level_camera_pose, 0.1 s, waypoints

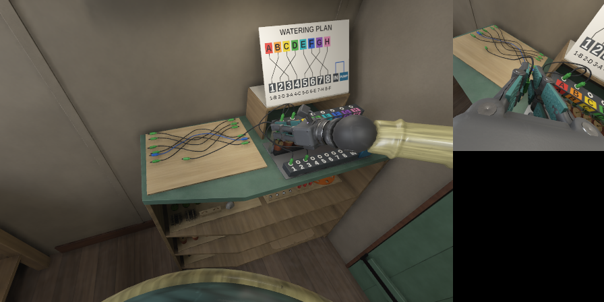R 172 414 521, -53 50 69, 79 -2 61, 10. Base. Camera 1519, 0 70 72, 100 0 0
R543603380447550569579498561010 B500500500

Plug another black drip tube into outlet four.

R558613378454536581586497550000
